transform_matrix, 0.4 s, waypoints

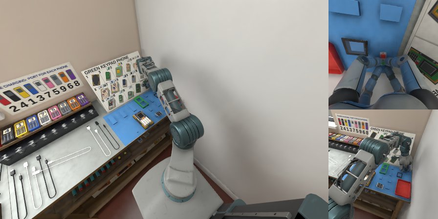R 701 -277 23, 7 -27 -96, 87 -46 19, 16, tips 0 -17 158, 18 0 157, 0 17 157, -18 0 158. Base. Camera 4 119 666, 54 -37 -76, -57 -82 0
matrix: 0.491 0.868 0.073 0.701 0.849 -0.457 -0.266 -0.277 -0.198 0.193 -0.961 0.023; gripper: 0.016; thumb: 0.000 -0.017 0.158; index: 0.018 0.000 0.157; middle: 0.000 0.017 0.157; ring: -0.018 0.000 0.158
base: 0.000 0.000 0.000

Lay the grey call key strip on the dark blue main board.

matrix: 0.491 0.868 0.074 0.702 0.849 -0.457 -0.266 -0.277 -0.197 0.193 -0.961 0.023; gripper: 0.006; thumb: 0.000 -0.012 0.156; index: 0.012 0.000 0.155; middle: 0.000 0.013 0.157; ring: -0.011 0.000 0.156
